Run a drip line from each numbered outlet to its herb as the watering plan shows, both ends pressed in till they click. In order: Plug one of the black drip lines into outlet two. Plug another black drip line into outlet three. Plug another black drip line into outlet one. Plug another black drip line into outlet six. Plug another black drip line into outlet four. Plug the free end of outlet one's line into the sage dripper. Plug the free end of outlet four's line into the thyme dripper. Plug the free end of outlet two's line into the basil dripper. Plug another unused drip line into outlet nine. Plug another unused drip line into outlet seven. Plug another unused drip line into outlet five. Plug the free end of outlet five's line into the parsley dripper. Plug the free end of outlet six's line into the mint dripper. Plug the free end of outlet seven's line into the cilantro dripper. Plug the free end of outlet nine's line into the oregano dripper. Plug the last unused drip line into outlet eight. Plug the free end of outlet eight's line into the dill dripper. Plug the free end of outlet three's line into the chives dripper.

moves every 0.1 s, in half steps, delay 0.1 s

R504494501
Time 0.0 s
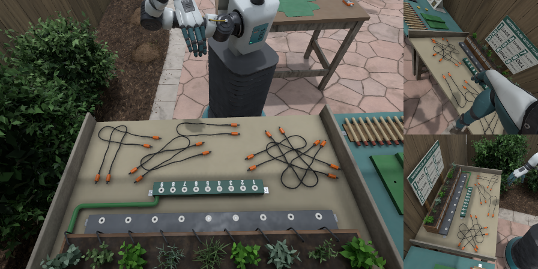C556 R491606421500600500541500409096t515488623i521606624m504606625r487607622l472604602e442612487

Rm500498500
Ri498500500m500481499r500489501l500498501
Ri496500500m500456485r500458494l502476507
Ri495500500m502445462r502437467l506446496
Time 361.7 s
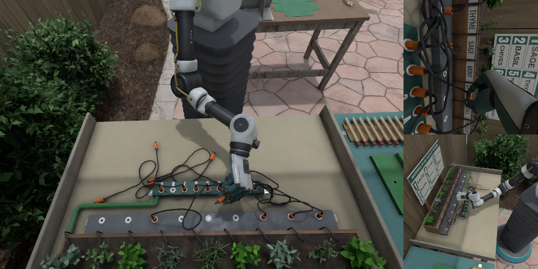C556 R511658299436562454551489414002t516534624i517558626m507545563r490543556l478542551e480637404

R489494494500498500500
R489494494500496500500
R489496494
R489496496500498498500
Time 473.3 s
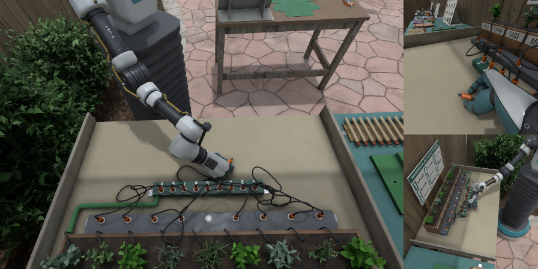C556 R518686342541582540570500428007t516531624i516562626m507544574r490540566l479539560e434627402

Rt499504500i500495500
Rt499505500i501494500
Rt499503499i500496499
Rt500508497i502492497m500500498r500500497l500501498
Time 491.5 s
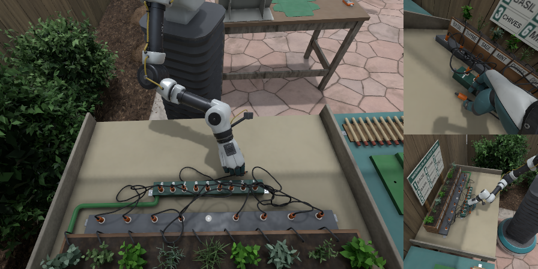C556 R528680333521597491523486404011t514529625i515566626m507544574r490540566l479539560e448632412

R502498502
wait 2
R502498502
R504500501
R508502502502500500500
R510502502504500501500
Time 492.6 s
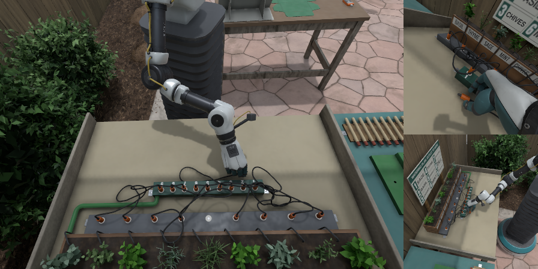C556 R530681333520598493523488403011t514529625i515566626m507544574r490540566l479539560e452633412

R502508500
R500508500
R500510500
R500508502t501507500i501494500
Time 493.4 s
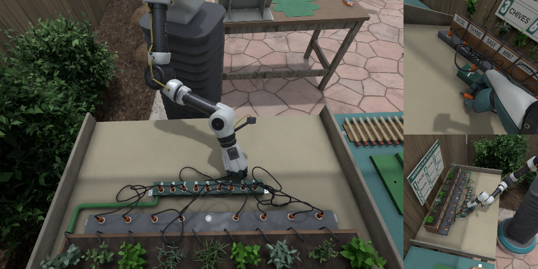C556 R531685333520598494523489403004t515534625i516561626m507544574r490540566l479539560e455634413

Rt500507498i501493498m500500499r500500499l500500499
Rt500510496i501490496m500500497r500500497l500500497
Rl501500497
Ri501490497m500500497r500500497
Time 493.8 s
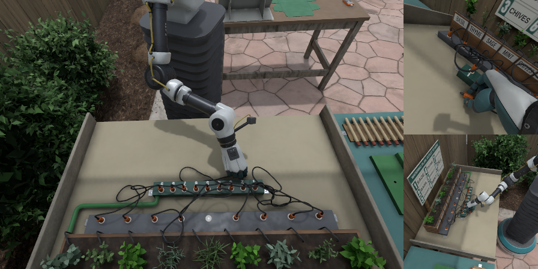C556 R531685332520598494523489403002t515535625i516560626m507544573r490540565l479539559e455634413

Rm500500497r500500497l501501497
Rm500500497
Ri502490497m500500497r500500497l500500498
R500502502m500500497r500500497l500500498
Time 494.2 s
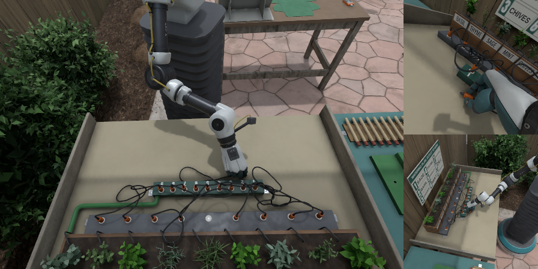C556 R531685332520598494523489403002t515535624i516559626m507544569r490540561l479540555e455634413

R499500504
R498498508m500500497r500501498l500501498
R495498513
R493498521500502500500t501510498m500500497r499501498
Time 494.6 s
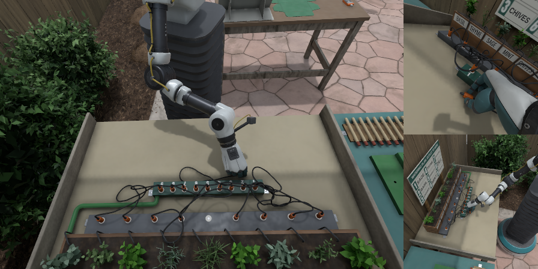C556 R530685333520598494523489403002t515535624i516560626m507544566r491540558l479540553e454634413

R492498527500504500500r499501499l500501499
R491498535500508500500
R489500543500512500500
R488500547500518500500m500501499r500501499l500501499
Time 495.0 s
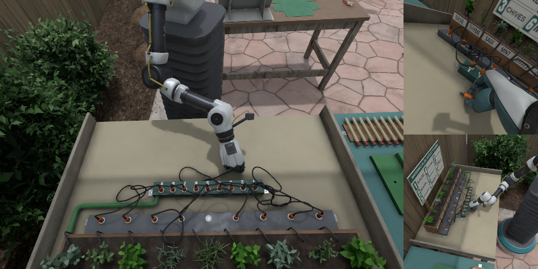C556 R528685338520598493520489403001t515536625i516560626m507544564r490541557l478541552e451635416

R488500548500526500500
R488500547502534500500
R487500544502538500500
R488500538500538502500
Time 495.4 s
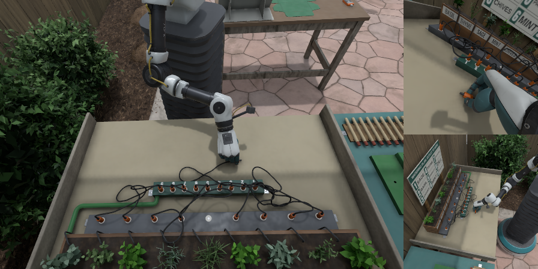C556 R526685347518598489501489401002t515536625i516560626m507545563r490542556l478542551e450639423

R489500534500540502500
R492500529500540500500
R493500525502540500500
R494500519502540502500
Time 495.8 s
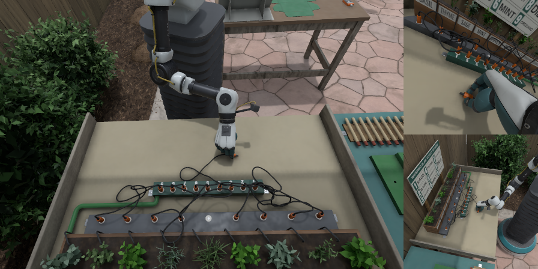C556 R523685353515598485474489404002t515536625i516560626m507545563r490542556l478542551e455643430

R494500517500540502500
R493500513500540500500
R494500511500540500500
R496500507502540500500
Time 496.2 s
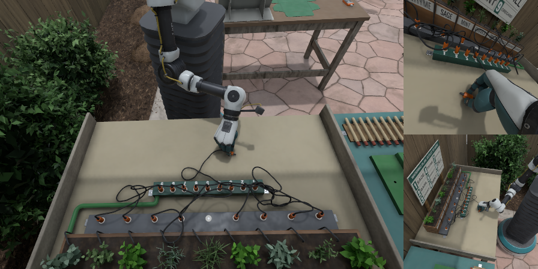C556 R522685356510598481449489414002t515536625i516560626m507545563r490542556l478542551e463644433

R497500505502540502500
R497500503502540502500t503510497r500501500
R498500502500540500500
R498500498500538500500
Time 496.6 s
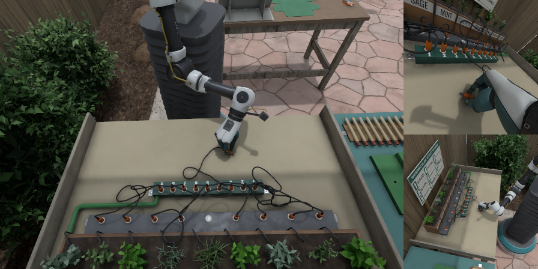C556 R521685356504598480428489431002t515536625i516560626m507545563r490542556l478542551e472644433

R499500496500538500500
R502500492500540500500
R502500488500540500500
R502500480502540500500
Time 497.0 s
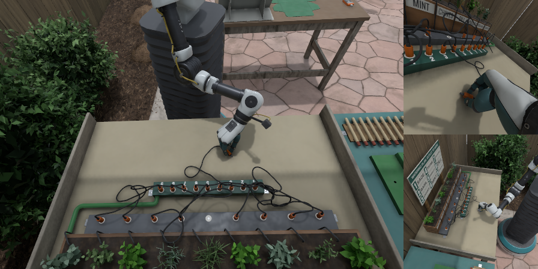C556 R520685355499598479412489453002t515536625i516560626m507545563r490543556l478542551e480641430

R501500474502540500500
R503500468500536500500
R503500466500530502500
R503500468500522500500
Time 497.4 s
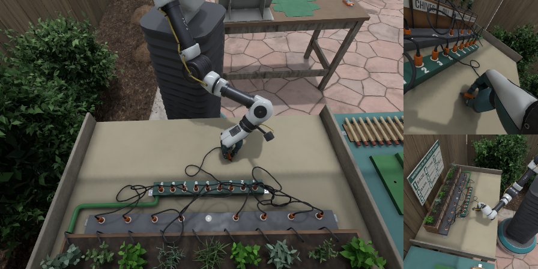C556 R521685350494598481403489476002t514536625i516560626m507545563r490543556l478542551e490635423

R502500472500516500500
R500500480500510500500
R499500485500506500500
hold
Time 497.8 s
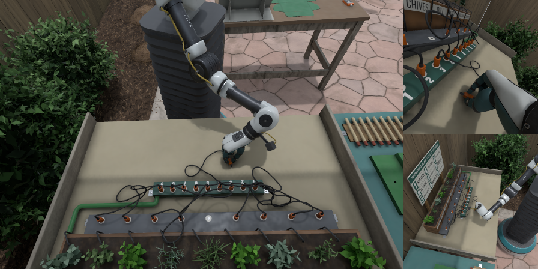C556 R521685345492598482402489486002t514536625i516560626m507545563r490543556l478542551e498629417

hold
hold
R500498500t503508498i500492498
R500496500t501503499i500497499
Rt500499500i500501500
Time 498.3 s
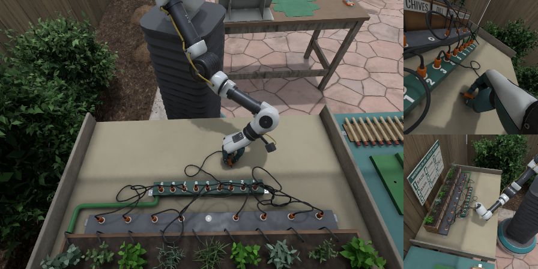C556 R521685344492598482401489487002t515536625i516560626m507545563r490543556l478542551e498628416

R500494502t500497500i501503500
R500488502t500495500i500505500
R498480502t500489499i499509499m500500503r500499504l500499501
R498472502500496500500t501492499i499506499m500499507l501498505
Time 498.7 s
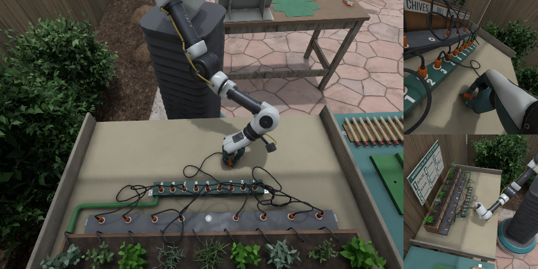C556 R521685344492598482401489487006t514533625i516563626m507545563r490543556l478542551e498628416

R497466503500488500500t500496500i499502500m500499506r500497504l500498504
R497462503498478500500t501500500i500499500m499500506r500499505l501498506
R498462502498470500500m499500502r500499505
R498466502500464500500m500500502r500500504l501499504
